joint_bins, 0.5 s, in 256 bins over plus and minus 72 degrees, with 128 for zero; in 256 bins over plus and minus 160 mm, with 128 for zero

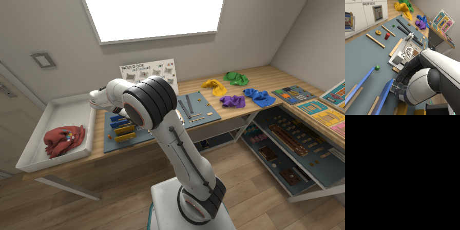R joints -32 28 94 -61 97 103, 566 170 41, 0 0 -100, 0 -100 0, 19, tips 21 45 177, 34 83 178, 9 88 178, -14 57 87, -30 56 78. Torso joints 403. Base. Camera 16 131 669, 64 -23 -74, -34 -94 0

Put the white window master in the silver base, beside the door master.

129 122 125 124 138 120 8 128 128 128 128 128 128 128 128 128 128 129 124 127 129 125 128 128 128 128
